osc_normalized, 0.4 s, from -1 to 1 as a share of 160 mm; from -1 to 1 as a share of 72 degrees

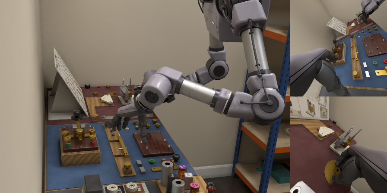R 327 -385 18, 2 -5 -100, 34 -94 5, 26, tips 13 25 125, 22 66 125, 5 66 125, -11 40 66, -27 38 59. L 369 289 189, 3 -4 -100, -64 77 -5, 96, tips 15 12 123, 26 -105 124, 5 -106 125, -16 -106 122, -40 -102 103. Base. Camera 390 1381 721, -5 -94 -34, -100 3 5

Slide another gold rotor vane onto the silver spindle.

[-0.002, -0.001, -0.002, -0.003, 0.000, 0.002, 1.00, 0.014, 0.152, -0.061, -0.006, -0.066, -0.026, 0.000, -0.068, -0.031, 0.000, 0.000, -0.019, 0.000, 0.000, -0.009, 0.000, 0.000, 0.000, 0.000, 0.000, 0.000, -1.00, 0.000, 0.000, 0.000, 0.000, 0.000, 0.000, 0.000, 0.000, 0.000, 0.000, 0.000, 0.000, 0.000, 0.000, 0.000, 0.000, 0.000, 0.000]
